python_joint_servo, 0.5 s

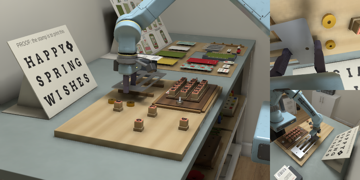R joints 10 46 28 95 -39 52 16, 603 85 884, 0 3 -100, 1 100 3, 51. Torso joints 507. Camera 135 1246 1287, 34 -89 -31, -93 -36 2
arm.servo_j([0.171, 0.799, 0.486, 1.663, -0.685, 0.915, 0.271])
arm.gripper.move(0.051)
torso.move(0.507)

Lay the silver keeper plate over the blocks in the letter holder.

arm.servo_j([0.329, 0.620, 0.629, 1.916, -0.574, 0.835, 0.268])
arm.gripper.move(0.042)
